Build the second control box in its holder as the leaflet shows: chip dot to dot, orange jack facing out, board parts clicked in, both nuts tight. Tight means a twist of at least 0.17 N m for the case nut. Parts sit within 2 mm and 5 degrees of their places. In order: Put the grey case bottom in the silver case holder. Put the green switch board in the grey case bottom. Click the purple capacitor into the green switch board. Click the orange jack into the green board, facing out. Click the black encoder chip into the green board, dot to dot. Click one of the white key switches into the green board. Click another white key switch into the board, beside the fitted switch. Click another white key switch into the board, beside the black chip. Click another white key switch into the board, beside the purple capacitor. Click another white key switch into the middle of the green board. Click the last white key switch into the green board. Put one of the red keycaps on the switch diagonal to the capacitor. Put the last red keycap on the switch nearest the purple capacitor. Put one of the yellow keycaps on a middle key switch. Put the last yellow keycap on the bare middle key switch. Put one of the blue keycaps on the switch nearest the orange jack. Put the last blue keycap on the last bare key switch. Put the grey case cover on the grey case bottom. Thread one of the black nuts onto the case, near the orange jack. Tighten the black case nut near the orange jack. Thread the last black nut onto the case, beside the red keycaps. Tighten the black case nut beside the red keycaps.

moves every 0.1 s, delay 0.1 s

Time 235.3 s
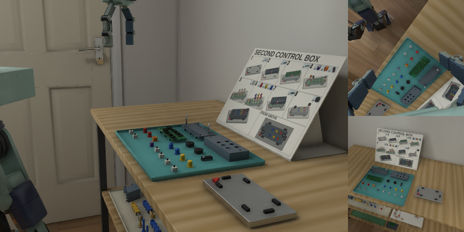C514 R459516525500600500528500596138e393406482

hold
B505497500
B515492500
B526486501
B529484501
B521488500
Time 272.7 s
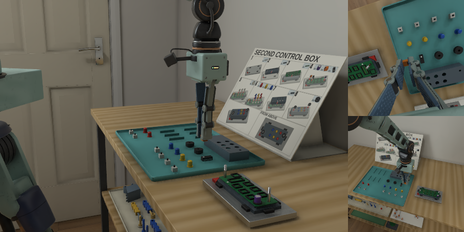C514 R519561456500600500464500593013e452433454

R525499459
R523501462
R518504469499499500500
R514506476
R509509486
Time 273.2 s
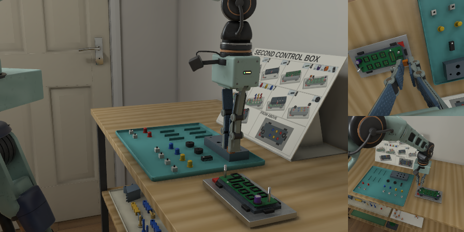C514 R532561436499600500464500593013e458442443

R504510493
R501507498
hold
hold
hold
R501506501
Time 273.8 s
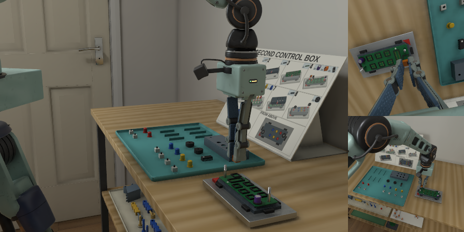C514 R534565433500600500463500593013e460446442

R501513500
R501515500
R500513500
R499509500
R500506500
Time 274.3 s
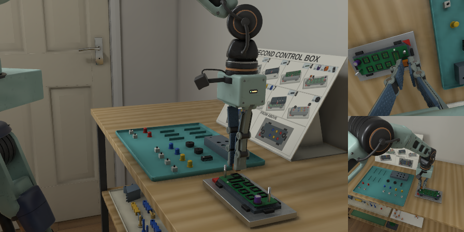C514 R534570433500600500464500593013e462449441

R500504500
R500504500
R500505500
R500505500
R500506500
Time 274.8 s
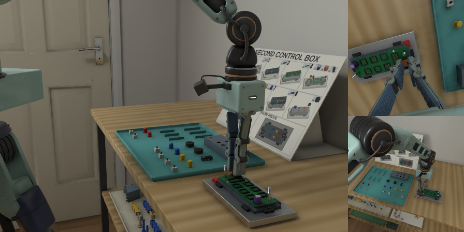C514 R534573433500600500464500593013e463451441

R500508500
R500509500
R500510500
hold
hold
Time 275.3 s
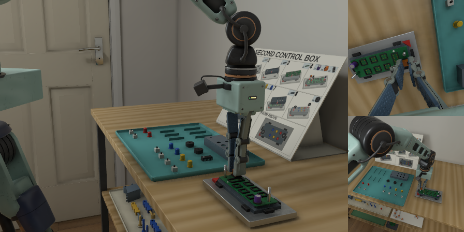C514 R534573433500600499464501593013e463451441

hold
R500505500
R500501500500500500510
R500500500500500500506
hold
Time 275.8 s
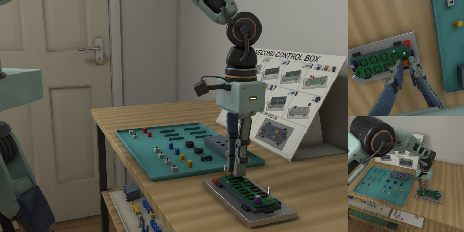C514 R534573433500600499464500593019e463451441

hold
R500498500
R500492500
R500485501500501500500
R500485502500507500500
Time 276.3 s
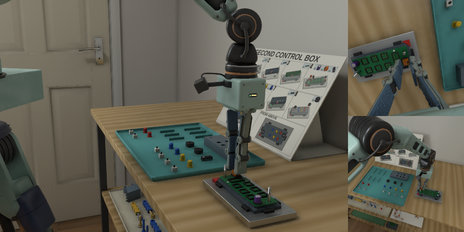C514 R534571433500600499464501593019e463450441

R499489503500513500527
R498493506501517500500
R497493509500518500500
R496493513500519500500
R495494516500518500500
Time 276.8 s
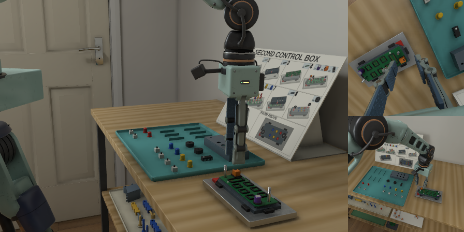C514 R533565436500600500490500600046e461445445

R495496517500519500500
R494497519500519500500
R493498521500519501500
R493498523500519500500
R493500523500518500500
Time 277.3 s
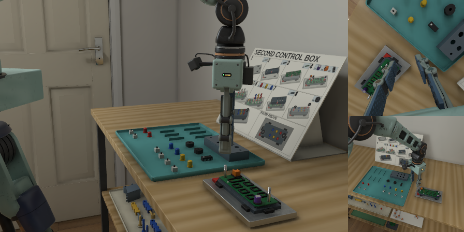C514 R529563447500600500526500597046e459441453

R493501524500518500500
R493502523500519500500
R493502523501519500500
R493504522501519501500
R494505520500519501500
